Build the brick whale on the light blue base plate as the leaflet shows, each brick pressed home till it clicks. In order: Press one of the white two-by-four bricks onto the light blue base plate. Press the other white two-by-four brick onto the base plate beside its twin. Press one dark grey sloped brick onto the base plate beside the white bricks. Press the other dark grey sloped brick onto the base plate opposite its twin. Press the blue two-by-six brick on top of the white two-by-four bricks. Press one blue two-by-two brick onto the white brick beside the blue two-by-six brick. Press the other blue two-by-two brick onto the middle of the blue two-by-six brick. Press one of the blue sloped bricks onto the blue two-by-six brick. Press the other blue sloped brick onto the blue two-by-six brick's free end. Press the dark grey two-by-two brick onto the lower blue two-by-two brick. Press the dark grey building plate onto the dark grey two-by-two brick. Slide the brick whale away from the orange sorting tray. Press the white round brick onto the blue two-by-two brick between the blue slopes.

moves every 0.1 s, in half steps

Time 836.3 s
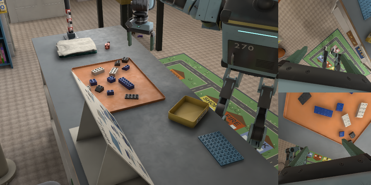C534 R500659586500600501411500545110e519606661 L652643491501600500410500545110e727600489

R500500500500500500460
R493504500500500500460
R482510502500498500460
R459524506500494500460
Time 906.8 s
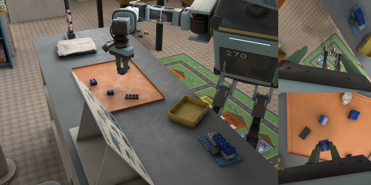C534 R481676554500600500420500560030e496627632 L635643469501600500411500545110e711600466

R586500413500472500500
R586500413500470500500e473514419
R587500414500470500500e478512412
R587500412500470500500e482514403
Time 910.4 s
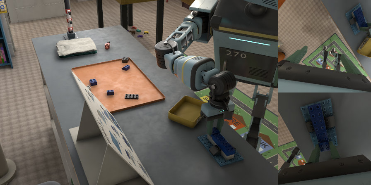C534 R570690463500600500407500464030e528639528 L635643469501600500411500545110e711600466

R500514500
R500520500
R500528500
R500530500
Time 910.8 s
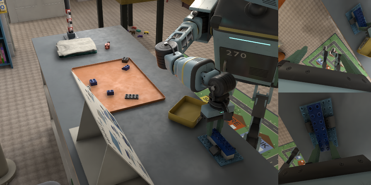C534 R570691463500600499407500464030e528640528 L635643469501600500411500545110e711600466

R500530500
R500528500
R500516500
R500506500
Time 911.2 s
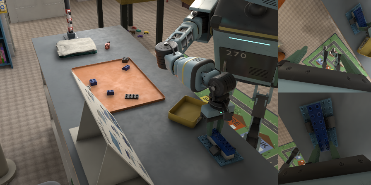C534 R570691463500600499407500464030e528640528 L635643469501600500411500545110e711600466

R500504500
hold
R500502500
hold
R500502500500500500513
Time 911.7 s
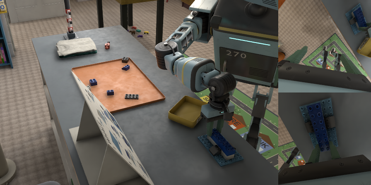C534 R570691463500600500407500464031e528640528 L635643469501600500411500545110e711600466

hold
hold
hold
R500498500
R499488502
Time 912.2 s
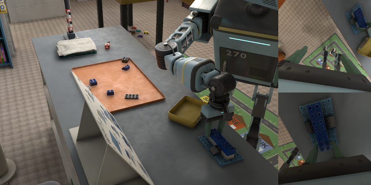C534 R570691463500600500407500464043e528640528 L635643469501600500411500545110e711600466

R496474502500502500500
R487452508500506500500e484468506
R474434521502512501500e473464515
R447440542502518501500e449474536
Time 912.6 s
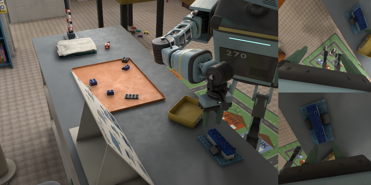C534 R566680466500600500405500470043e525635529 L635643469500600500411500545110e711600466

R425458560501524498500e427486557
R408480571501526498500e418496575
R405492576500526500500
R404500577500528500500
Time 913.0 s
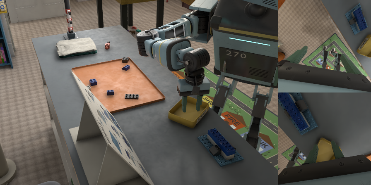C534 R547676481500600499401500488043e509633544 L635643469500600500411500545110e711600466

R404502577502530501500
R402500576503534499500
R404500577501536498500e450496599
R404500577500536500500e456492603
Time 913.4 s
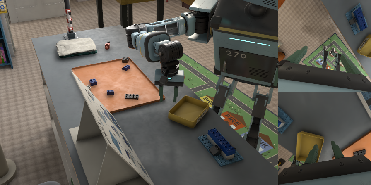C534 R526676498501600500401501514043e496634565 L635643469501600500411500545110e711600466

R405500576502536501500e466494600
R403500574502536501500e474496598
R402500576500536500500e481494599
R402500576500538500500e488494596
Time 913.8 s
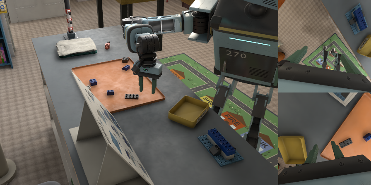C534 R505676514500600499408500540043e490633587 L635643469500600500411500545110e711600466

R405502576500538500500e494494590
R405500576500536500500e499490584
R405500576503536499500e503490574
R402500576502536501500e506488569
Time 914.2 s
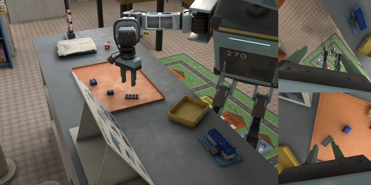C534 R485676530500600500423500564043e489631605 L635643469501600500411500545110e711600466

R402500576500534500500
R402500576500532500500
R405500576500532500500
R405500576500530500500
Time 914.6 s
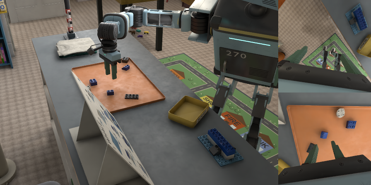C534 R464676547501600500440501580043e491629617 L635643469501600500411500545110e711600466

R405502576500526500500
R406508574502524501500
R412518568501520503500
R435534550501518503500
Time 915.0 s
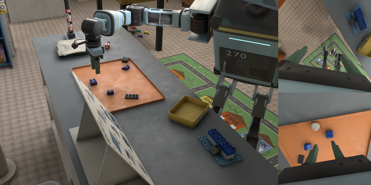C534 R444679562500600500455500589043e493629622 L635643469501600500411500545110e711600466

R460546531500514500500
R482544512500508500500
R493532503
R500516500
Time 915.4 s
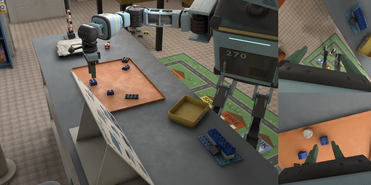C534 R441687565501600500459500591043e493630622 L635643469501600500411500545110e711600466

hold
hold
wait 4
R499508497
R499520497
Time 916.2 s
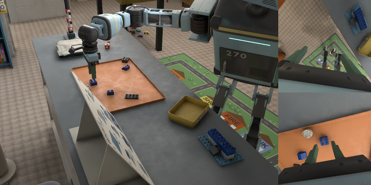C534 R441688565500600500459500591043e493630622 L635643469501600500411500545110e711600466

R499530497
R501534498
R501532498
R500526500
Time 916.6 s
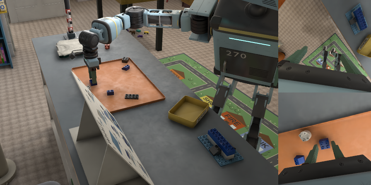C534 R441694564500600500459500591043e493632621 L635643469501600500411500545110e711600466

R500516500
R500508500
hold
hold
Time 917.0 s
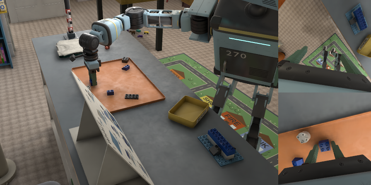C534 R441697564500600500459500591043e493632621 L635643469501600500411500545110e711600466

R500500500500500500460
R500500500500500500460
R500500500500500500460
R500500500500500500469
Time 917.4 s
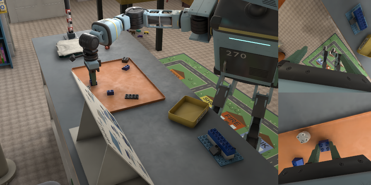C534 R441697564500600500459500591030e493632621 L635643469501600500411500545110e711600466

hold
hold
R500486500
R501470498
R508446496500496500500
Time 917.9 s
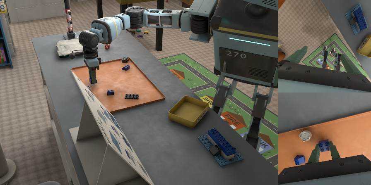C534 R441692564500600500459500591030e493632621 L635643469501600500411500545110e711600466

R518428488500492500500
R537424470500484500500
R558434450502478501500
R578458432500476500500
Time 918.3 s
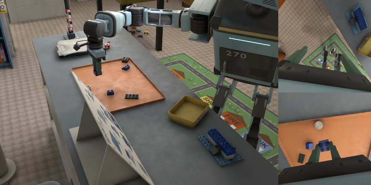C534 R451678556499600500448500585030e493630622 L635643469501600500411500545110e711600466

R589480423500476500500e491496474
R593494421501474498500e491496467
R594498419501472498500e490502457
R595502417500470500500
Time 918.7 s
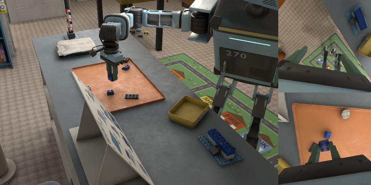C534 R471676539500600501432499573030e491630614 L635643469501600500411500545110e711600466

R595502417498468499500
R595502417498468499500
R594500419500466500500
R594500419500464500500
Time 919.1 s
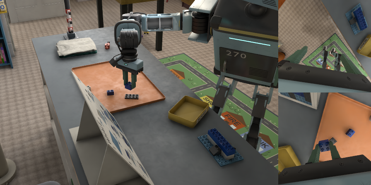C534 R491676521499600500416499554030e489632600 L635643469501600500411500545110e711600466

R594500419501466498500e504506413
R595500417501466498500e509500405
R595500417500464500500
R594500419498464499500
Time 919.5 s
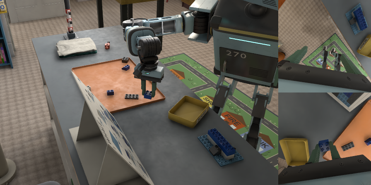C534 R512676504500600501405500530030e491633580 L635643469501600500411500545110e711600466

R594500419498466499500
R594500419500466500500
R595500417500466500500e545498402
R595500417498466499500e553494405
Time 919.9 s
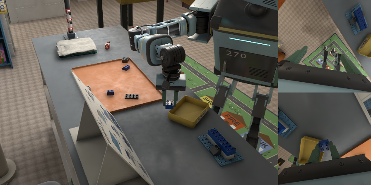C534 R532676486500600501400500506030e499634558 L635643469501600500411500545110e711600466

R594498419497468501500e559496410
R596500420499470502500e568496411
R594500419500472500500e577492412
R595500417500474500500e586490416
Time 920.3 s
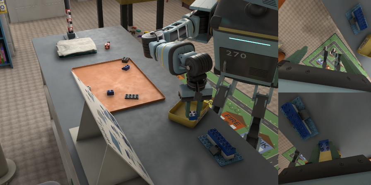C534 R552676469500600501401500483030e514633538 L635643469501600500411501545110e711600466

R594502419498476499500e593492423
R594502419498478499500e602488429
R589506423498482499500
R571520439499486502500
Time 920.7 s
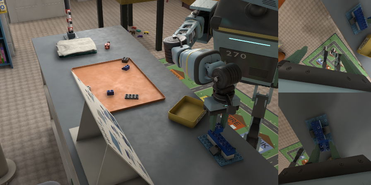C534 R572677452500600501405501468030e536631523 L635643469501600500411500545110e711600466

R549530456497488501500
R524534475498492499500
R507528490
R499516497
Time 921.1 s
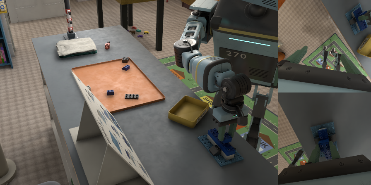C534 R576684448500600500407500464030e546633519 L635643469501600500411500545110e711600466

hold
hold
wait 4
R497502501
R496504502
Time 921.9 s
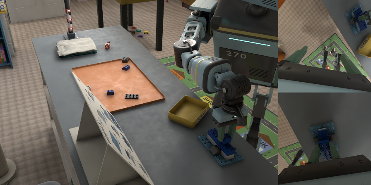C534 R576684448500600500407500464030e546633519 L635643469501600500411500545110e711600466

R496504502
R499506502
R500506500
R500508500
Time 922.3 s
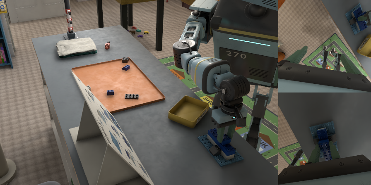C534 R576685448500600500407500464030e545634519 L635643469501600500411500545110e711600466

R500514500
R500520500
R500526500
R500530500
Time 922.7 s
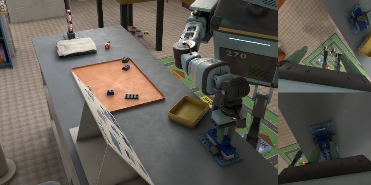C534 R576686448500600500407500464030e545635519 L635643469501600500411500545110e711600466

R500530500
R500528500
R500516500
R500506500
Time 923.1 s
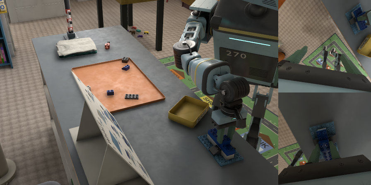C534 R576686448500600500407500464030e546635519 L635643469501600500411500545110e711600466

R500502500
hold
hold
R500502500500498500513
hold
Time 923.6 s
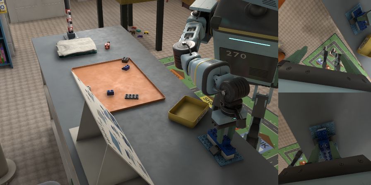C534 R576687448500600500407500463038e545635519 L635643469501600500411500545110e711600466

R498502499500500500500
hold
R500492500
R499480502
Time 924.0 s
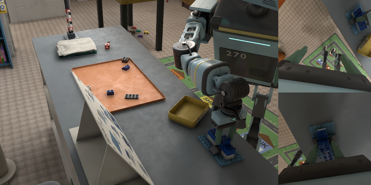C534 R576686448500600500407500463043e545635519 L635643469501600500411500545110e711600466

R489460509
R473442522500502500500e459466513
R451442544
R423460566500504500500
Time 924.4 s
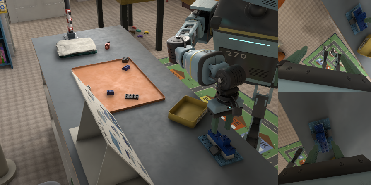C534 R570676453500600500407500464043e537630522 L635643469500600500411500545110e711600466

R407482579
R401496585502504501500
R401500585502504501500e405510583
R401502585501504498500e413504586
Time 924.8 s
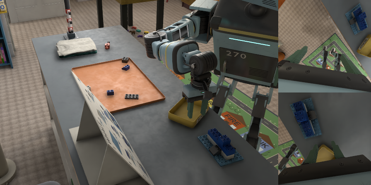C534 R550674470499600500406499467043e515631538 L635643469501600500411500545110e711600466

R401500585501506498500e421500591
R401502585502506501500
R401500585502506501500
R401502585
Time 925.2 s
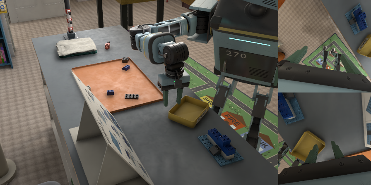C534 R529674488500600500404500471043e499632558 L635643469500600500411500545110e711600466

R402500583500504500500
R402500583500506500500e465496602
R404502584500506500500e472490602
R402500583500506500500
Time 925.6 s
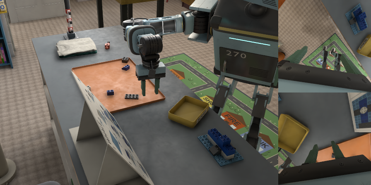C534 R508674506500600499403500474043e491632581 L635643469500600500411500545110e711600466

R402500583502506501500
R402500583502506501500
R402500583
R402500583500504500500
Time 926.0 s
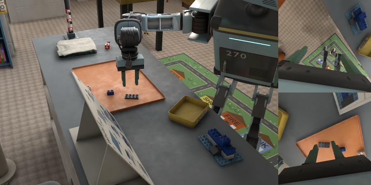C534 R487674524500600500402500478043e489631601 L635643469500600500411500545110e711600466

R403508582500504500500
R405518578500504500500
R424534565500504500500
R452552542
